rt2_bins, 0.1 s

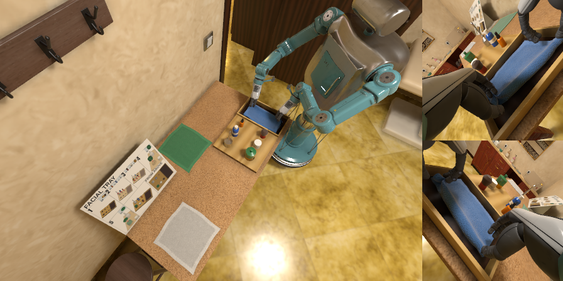R 477 -90 57, 0 0 -100, 59 81 0, 31, tips 15 24 124, 21 70 125, 4 70 126. L 347 56 58, 1 0 -100, -87 -49 -1, 30, tips 15 -24 124, 21 -68 125, 4 -69 126. Base. Camera 993 707 1223, -12 -45 -89, -97 25 1

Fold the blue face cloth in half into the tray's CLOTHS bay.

0 128 128 134 128 128 128 162 128 128 128 128 128 128 128 128 128 127 128 134 128 128 128 164 128 128 128 128 126 128 128 127 128 128 128 128
